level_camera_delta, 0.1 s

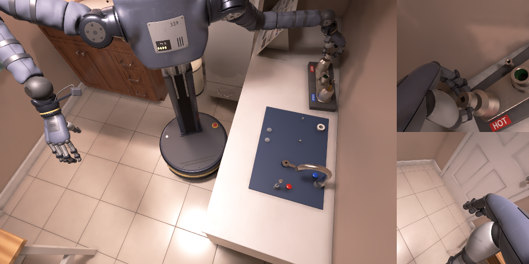R -495 688 351, 0 100 0, 21 0 -98, 96, tips 15 -12 123, 21 106 124, 4 106 125, -13 107 122, -28 104 102. L 605 872 911, -4 99 10, -98 -6 21, 24, tips 15 -27 124, 25 -66 126, 6 -67 125, -10 -43 56, -22 -42 51. Base. Camera 1011, -7 87 48, 100 8 0

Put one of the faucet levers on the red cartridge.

R500500501t500500500 L498506502500500501485t502480494i497513496m499511496r500500499l500500500 B500500500
